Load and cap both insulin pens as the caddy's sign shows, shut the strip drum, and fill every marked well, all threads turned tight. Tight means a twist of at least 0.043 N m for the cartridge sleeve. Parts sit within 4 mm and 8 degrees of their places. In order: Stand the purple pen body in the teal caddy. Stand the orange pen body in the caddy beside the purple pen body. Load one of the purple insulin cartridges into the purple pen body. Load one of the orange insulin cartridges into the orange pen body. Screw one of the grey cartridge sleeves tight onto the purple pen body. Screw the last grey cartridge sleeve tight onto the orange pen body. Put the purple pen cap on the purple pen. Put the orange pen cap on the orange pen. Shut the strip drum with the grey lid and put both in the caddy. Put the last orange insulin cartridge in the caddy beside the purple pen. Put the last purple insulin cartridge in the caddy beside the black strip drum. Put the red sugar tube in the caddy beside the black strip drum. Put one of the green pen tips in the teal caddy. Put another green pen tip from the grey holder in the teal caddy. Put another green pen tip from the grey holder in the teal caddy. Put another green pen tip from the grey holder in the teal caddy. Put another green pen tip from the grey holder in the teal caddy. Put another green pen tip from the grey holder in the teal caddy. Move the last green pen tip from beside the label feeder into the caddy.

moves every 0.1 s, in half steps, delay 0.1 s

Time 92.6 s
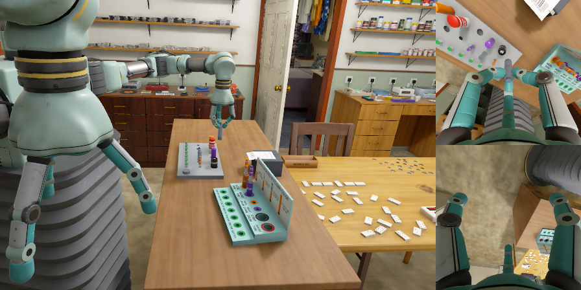C522 R460551322500600500517500598142t500418647i571541647m429541647e394490296 L508591532500600500596500472012t500514646i512493645m488493645e443538559

L558474372500484500500
L557474374500482500500
L557476374498482499500
L557478374498482499500
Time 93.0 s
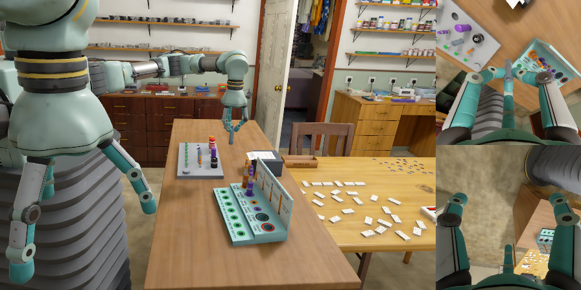C522 R460551322500600500517500598142t500418647i571541647m429541647e394490296 L517587513499600500598501481012t500514646i512493645m488493645e455537551

L555488375498484499500
L552500383500484500500
L545510398500486500500
L537514415500488500500t500487493i485510491m517508490
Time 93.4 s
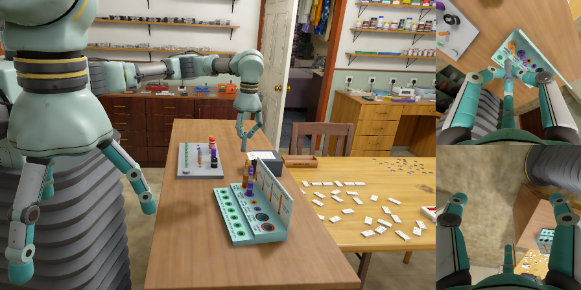C522 R460551322500600500517500598142t500418647i571541647m429541647e394490296 L528587490499600500600501491012t500514646i512493645m488493645e473536533

L527516437498492499500
L518518455498494499500
L510512477
hold
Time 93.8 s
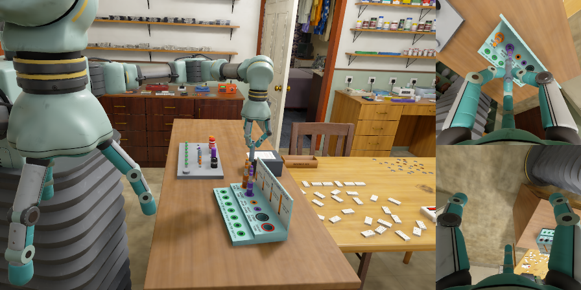C522 R460551322500600500517500598142t500418647i571541647m429541647e394490296 L532590480499600500600501496012t500514645i512493645m488492645e478538526

hold
hold
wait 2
L496498502i484509490m515510490
L496498505
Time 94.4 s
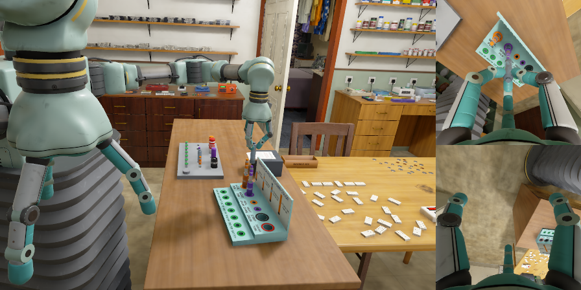C522 R460551322500600500517500598142t500418647i571541647m429541647e394490296 L533590480500600499600500496012t500514645i512493645m488492645e479538526

hold
hold
hold
hold
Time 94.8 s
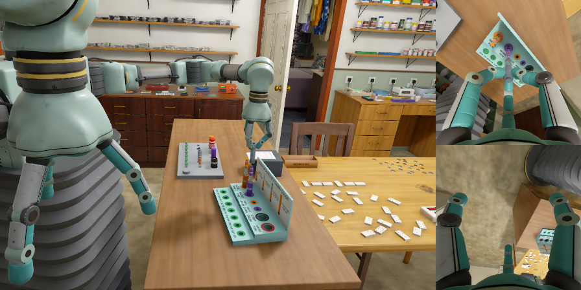C522 R460551322500600500517500598142t500418647i571541647m429541647e394490296 L533590481500600499600500496012t500514645i512493645m488493645e478538526

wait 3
L497504500
L498512499
L498518499
L498518499
L497522500501500498500
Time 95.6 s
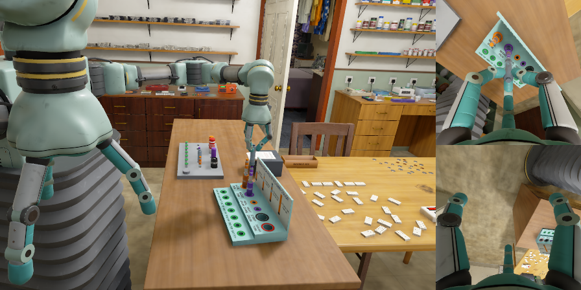C522 R460551322500600500517500598142t500418647i571541647m429541647e394490296 L533593480500600499600500496012t500514645i512493645m488493645e479540526

L497530500
L496542502
L499550502500500500500
L499550502
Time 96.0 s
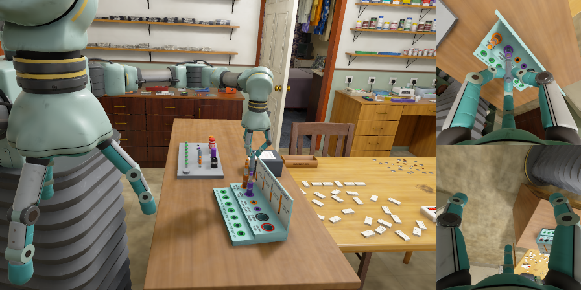C522 R460551322500600500517500598142t500418647i571541647m429541647e394490296 L532600480500600500600500496012t500514645i512493645m488493645e478544526

L499542502m516508490
L497532500
L497524500
L497516500
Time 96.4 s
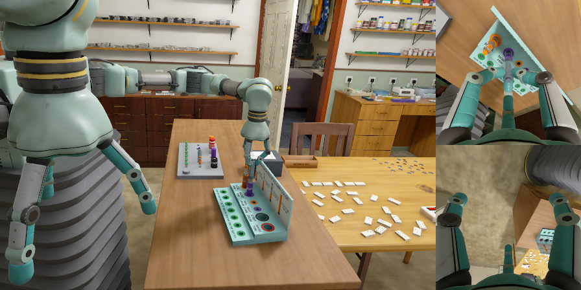C522 R460551322500600500517500598142t500418647i571541647m429541647e394490296 L533607481500600500600500496012t500514645i512493645m488493645e478548526

L497510500
hold
hold
hold
